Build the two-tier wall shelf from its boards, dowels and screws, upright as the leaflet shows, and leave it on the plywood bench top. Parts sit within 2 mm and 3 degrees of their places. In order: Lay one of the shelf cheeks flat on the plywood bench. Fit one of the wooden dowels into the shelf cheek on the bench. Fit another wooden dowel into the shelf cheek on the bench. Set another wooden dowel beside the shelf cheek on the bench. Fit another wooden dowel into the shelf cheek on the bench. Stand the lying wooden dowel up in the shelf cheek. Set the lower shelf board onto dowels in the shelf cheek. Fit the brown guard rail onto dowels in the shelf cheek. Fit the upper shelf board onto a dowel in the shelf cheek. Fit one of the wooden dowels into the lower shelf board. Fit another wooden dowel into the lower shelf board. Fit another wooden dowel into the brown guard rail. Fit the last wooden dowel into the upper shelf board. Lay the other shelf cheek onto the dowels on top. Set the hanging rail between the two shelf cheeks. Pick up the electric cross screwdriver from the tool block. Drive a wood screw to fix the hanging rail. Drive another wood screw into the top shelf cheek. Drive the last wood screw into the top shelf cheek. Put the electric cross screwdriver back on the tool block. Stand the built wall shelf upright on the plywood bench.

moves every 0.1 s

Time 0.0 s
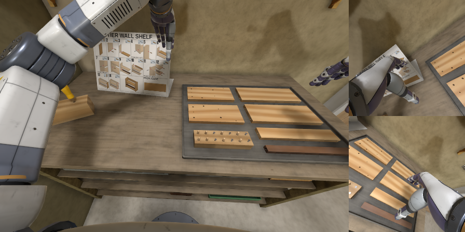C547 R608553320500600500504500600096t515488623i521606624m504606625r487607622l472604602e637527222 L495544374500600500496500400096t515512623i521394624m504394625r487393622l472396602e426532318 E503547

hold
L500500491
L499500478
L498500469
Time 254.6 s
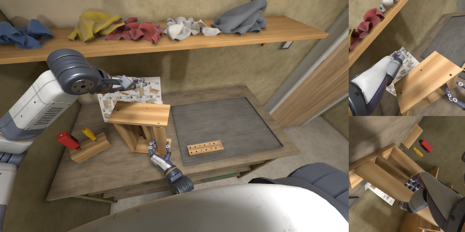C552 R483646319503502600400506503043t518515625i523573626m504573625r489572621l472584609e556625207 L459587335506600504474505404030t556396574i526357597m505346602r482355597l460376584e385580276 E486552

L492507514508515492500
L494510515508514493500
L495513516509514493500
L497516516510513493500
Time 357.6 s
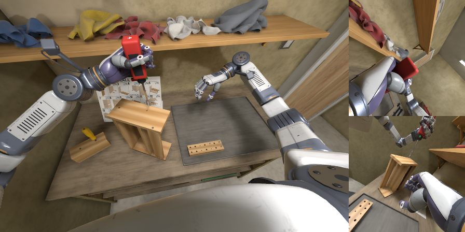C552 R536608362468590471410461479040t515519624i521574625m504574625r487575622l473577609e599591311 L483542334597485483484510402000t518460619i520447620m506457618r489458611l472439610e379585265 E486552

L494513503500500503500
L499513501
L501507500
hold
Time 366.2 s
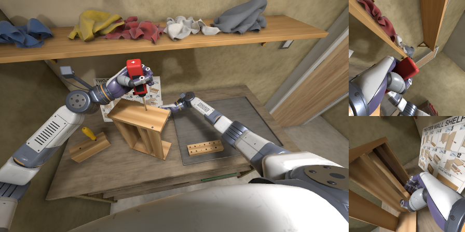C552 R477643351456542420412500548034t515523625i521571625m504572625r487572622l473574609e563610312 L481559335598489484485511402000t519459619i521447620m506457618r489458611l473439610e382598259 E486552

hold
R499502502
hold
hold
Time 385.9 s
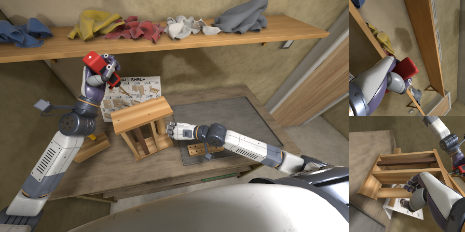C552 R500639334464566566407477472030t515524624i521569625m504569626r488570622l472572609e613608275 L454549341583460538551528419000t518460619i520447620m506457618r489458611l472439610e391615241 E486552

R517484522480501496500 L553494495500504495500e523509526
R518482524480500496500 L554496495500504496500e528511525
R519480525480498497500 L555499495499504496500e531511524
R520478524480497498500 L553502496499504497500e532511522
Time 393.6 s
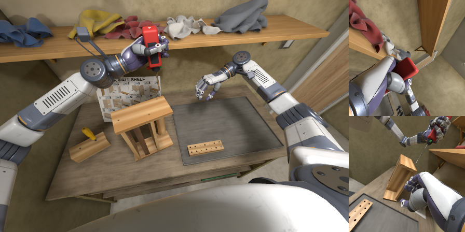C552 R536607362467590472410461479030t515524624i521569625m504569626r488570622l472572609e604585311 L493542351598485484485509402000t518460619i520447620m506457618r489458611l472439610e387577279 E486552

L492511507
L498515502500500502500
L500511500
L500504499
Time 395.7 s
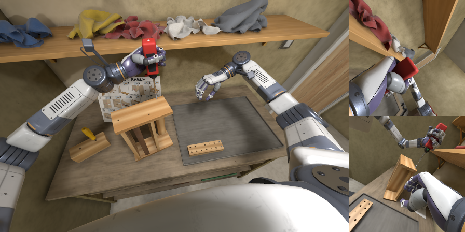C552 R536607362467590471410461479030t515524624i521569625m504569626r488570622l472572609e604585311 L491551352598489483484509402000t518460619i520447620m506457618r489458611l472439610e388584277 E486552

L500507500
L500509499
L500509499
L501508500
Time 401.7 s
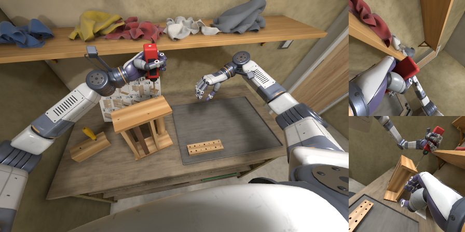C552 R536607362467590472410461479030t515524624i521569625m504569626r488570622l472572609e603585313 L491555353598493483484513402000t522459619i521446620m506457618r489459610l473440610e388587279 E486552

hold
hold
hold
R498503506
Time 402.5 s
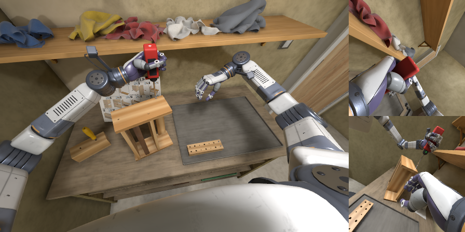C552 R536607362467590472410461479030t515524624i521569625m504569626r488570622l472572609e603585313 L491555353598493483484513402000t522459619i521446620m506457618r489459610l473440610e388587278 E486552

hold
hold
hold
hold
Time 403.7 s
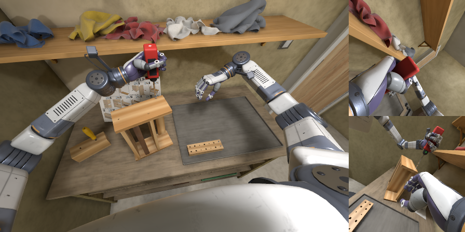C552 R536607362467590472410461479030t515524624i521569625m504569626r488570622l472572609e603585313 L491555353598493483484513402000t522459619i521446620m506457618r489459611l473439610e388587278 E486552

hold
hold
hold
hold
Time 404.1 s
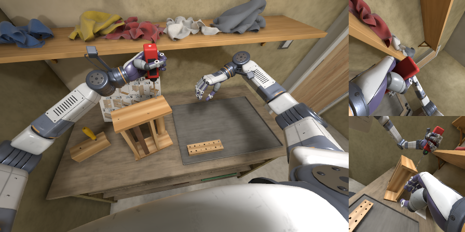C552 R536607362467590472410461479030t515524624i521569625m504569626r488570622l472572609e603585313 L491555353598493483484513402000t522459619i521446620m506457618r489459610l473440610e388587278 E486552

hold
hold
hold
hold
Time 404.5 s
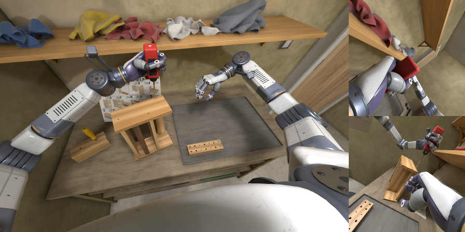C552 R536607362467590472410461479030t515524624i521569625m504569626r488570622l472572609e603585313 L491555353598493483484513402000t522459619i521446620m506457618r489459611l473439610e388587278 E486552

hold
hold
hold
hold
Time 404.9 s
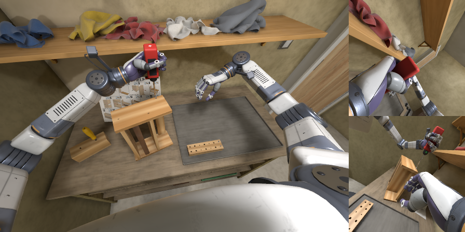C552 R536607362467590472410461479030t515524624i521569625m504569626r488570622l472572609e603585313 L491555353598493483484513402000t522459619i521446620m506457618r489458611l473439610e388587278 E486552

hold
hold
hold
hold
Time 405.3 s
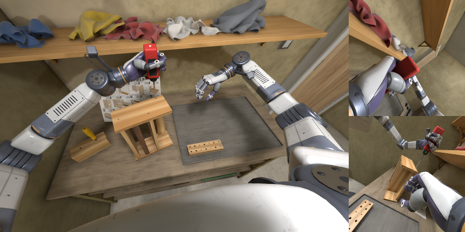C552 R536607362467590472410461479030t515524624i521569625m504569626r488570622l472572609e603585313 L491555353598493483484513402000t522459619i521446620m506457618r489458611l473439610e388587278 E486552

hold
hold
hold
hold
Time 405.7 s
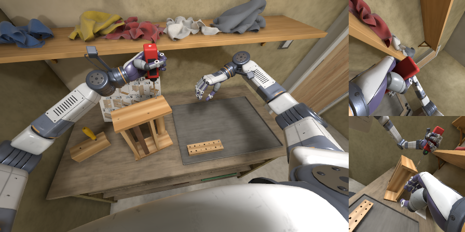C552 R536607362467590472410461479030t515524624i521569625m504569626r488570622l472572609e603585313 L491555353598493483484513402000t522459619i521446620m506457618r489458611l473439610e388587278 E486552

hold
hold
hold
hold
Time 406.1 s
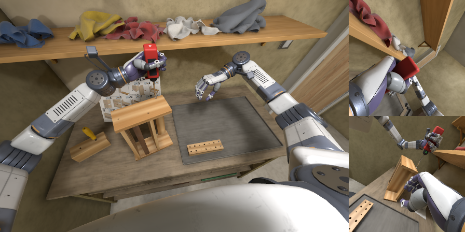C552 R536607362467590472410461479030t515524624i521569625m504569626r488570622l472572609e603585313 L491555353598493483484513402000t522459619i521446620m506457618r489458611l473439610e388587278 E486552

hold
hold
hold
hold
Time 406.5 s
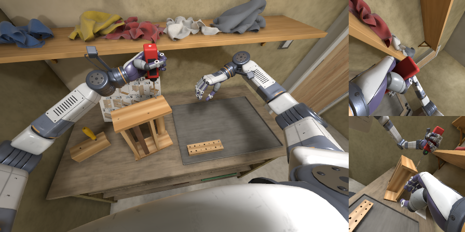C552 R536607362467590472410461479030t515524624i521569625m504569626r488570622l472572609e603585313 L491555353598493483484513402000t522459619i521446620m506457618r489458611l473439610e388587278 E486552

hold
hold
hold
hold
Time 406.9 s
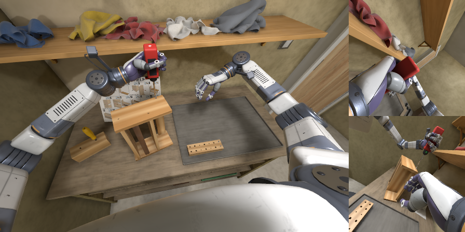C552 R536607362467590472410461479030t515524624i521569625m504569626r488570622l472572609e603585313 L491555353598493483484513402000t522459619i521446620m506457618r489458611l473439610e388587278 E486552

hold
hold
hold
hold
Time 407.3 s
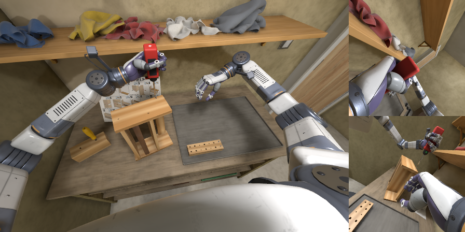C552 R536607362467590472410461479030t515524624i521569625m504569626r488570622l472572609e603585313 L491555353598493483484513402000t522459619i521446620m506457618r489458611l473439610e388587278 E486552

hold
hold
hold
hold
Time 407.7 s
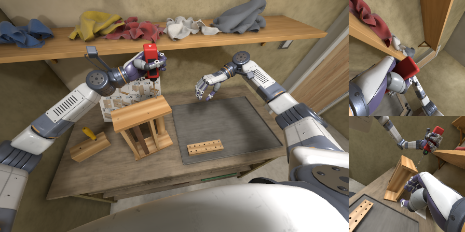C552 R536607362467590472410461479030t515524624i521569625m504569626r488570622l472572609e603585313 L491555353598493483484513402000t522459619i521446620m506457618r489458611l473439610e388587278 E486552

hold
hold
hold
L497521506
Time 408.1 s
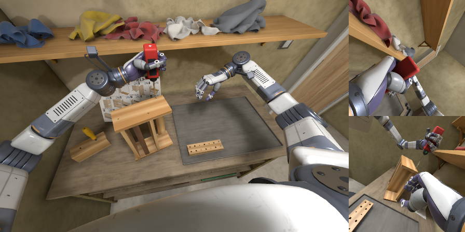C552 R536607362467590472410461479030t515524624i521569625m504569626r488570622l472572609e603585313 L491555353598493483484513402000t522459619i521446620m506457618r489458611l473439610e388587278 E486552

L497516506
L497511506
L497507506
L497504505
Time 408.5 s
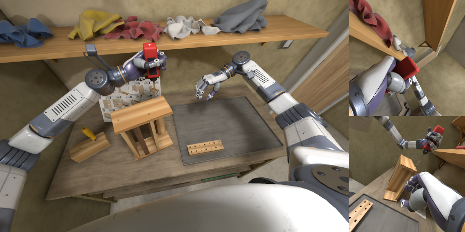C552 R536607362467590471410461479030t515524624i521569625m504569626r488570622l472572609e603585311 L491554352598491483483510402000t521459619i521446620m506457618r489458611l472440610e388585277 E486552

L498500503
L499498501
L499497501
L499496500
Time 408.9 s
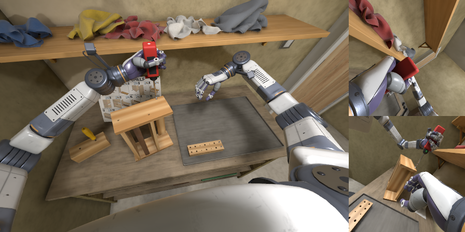C552 R536607362467590471410461479030t515524624i521569625m504569626r488570622l472572609e604585311 L491553352598489482483509402000t520459619i521446620m506457618r489458611l472439610e389586277 E486552

hold
hold
hold
hold
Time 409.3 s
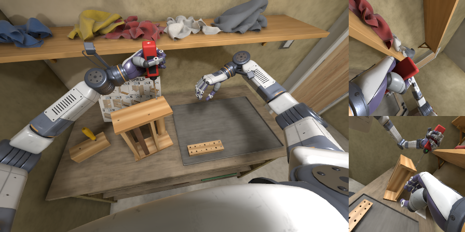C552 R536607362467590471410461479030t515524624i521569625m504569626r488570622l472572609e604585311 L491553352598488482483509402000t520459619i521446620m506457618r489458611l472439610e389586277 E486552

L501500500
hold
L501501500
L501502500
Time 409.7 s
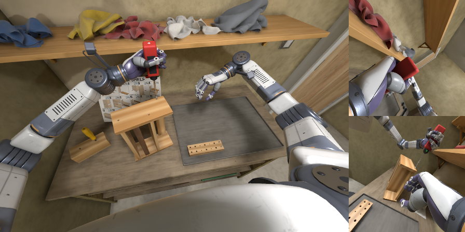C552 R536607362467590471410461479030t515524624i521569625m504569626r488570622l472572609e604585311 L491553352598488482483509402000t520459619i521446620m506457618r489458611l472439610e389586277 E486552

L501503500
L500503499
L500504499
L500504499
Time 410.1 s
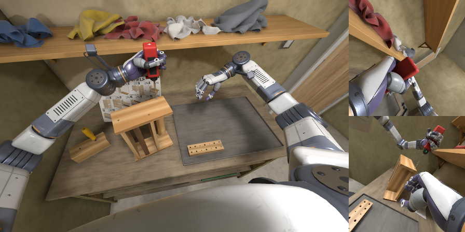C552 R536607362467590471410461479030t515524624i521569625m504569626r488570622l472572609e604585311 L491554352598489482483510402000t520459619i521446620m506457618r489458611l472439610e389587277 E486552

L500506500
L500507501
L500508501
L500509501
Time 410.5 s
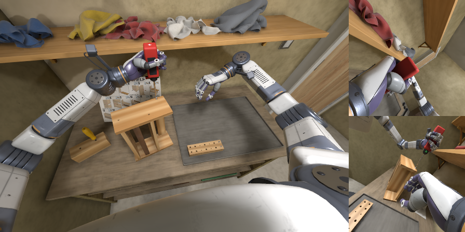C552 R536607362467590471410461479030t515524624i521569625m504569626r488570622l472572609e603585312 L491554352598490482483510402000t520459619i521446620m506457618r489458611l472439610e389587277 E486552

L500510502
L500511502
hold
L499512503
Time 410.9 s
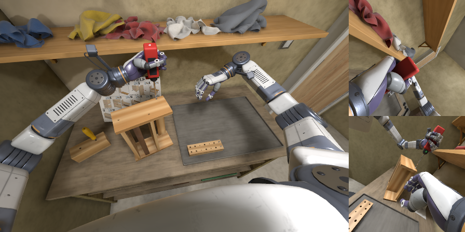C552 R536607362467590471410461479030t515524624i521569625m504569626r488570622l472572609e603585312 L491555352598491482483510402000t520459619i521446620m506457618r489458611l472439610e389586278 E486552

hold
L499512503
L499513503
hold
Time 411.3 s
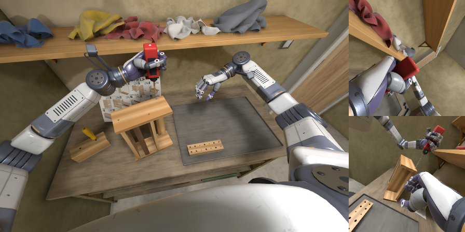C552 R536607362467590471410461479030t515524624i521569625m504569626r488570622l472572609e603585312 L491555352598491483484511402000t521459619i521446620m506457618r489458611l472440610e389586278 E486552

hold
hold
hold
hold
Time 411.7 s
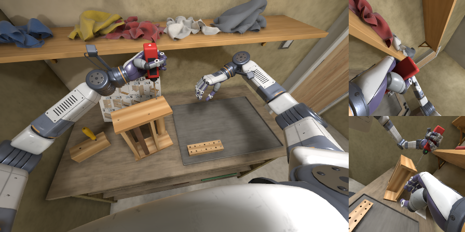C552 R536607362467590471410461479030t515524624i521569625m504569626r488570622l472572609e603585312 L491555352598491483484511402000t521459619i521446620m506457618r489458611l472440610e389586278 E486552

hold
hold
hold
hold
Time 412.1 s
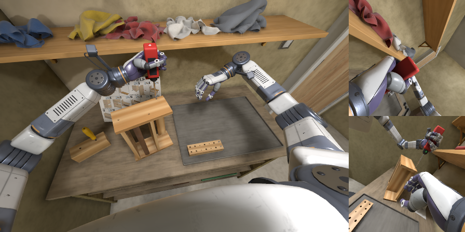C552 R536607362467590471410461479030t515524624i521569625m504569626r488570622l472572609e603585312 L491555352598491483484511402000t521459619i521446620m506457618r489458611l472440610e389586278 E486552

hold
hold
hold
hold
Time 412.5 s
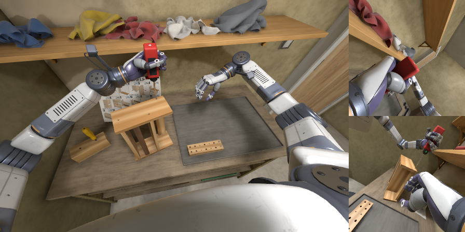C552 R536607362467590471410461479030t515524624i521569625m504569626r488570622l472572609e603585312 L491555352598491483484511402000t521459619i521446620m506457618r489458611l472440610e389586278 E486552

hold
hold
hold
hold
